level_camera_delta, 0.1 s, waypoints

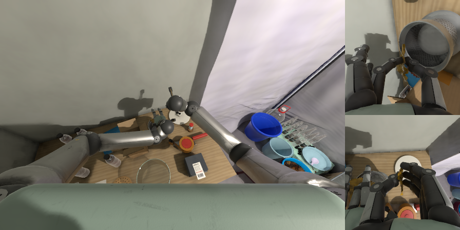R 4 583 500, -5 77 64, 94 -18 28, 0, tips 0 -7 144, 23 4 145, 0 7 146, -23 5 145. L -110 687 440, -35 70 62, 10 69 -72, 0, tips 0 11 144, 23 -78 145, 0 -3 144, -23 -78 145. Base. Head 0 54. Camera 849, 0 82 58, 100 0 0

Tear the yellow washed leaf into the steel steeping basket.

R500500499500500501500t500516492i500494497m500486494r500492496 L500519495499500500500t500482491i500500500m500524485r500500500 B500500500 E500499
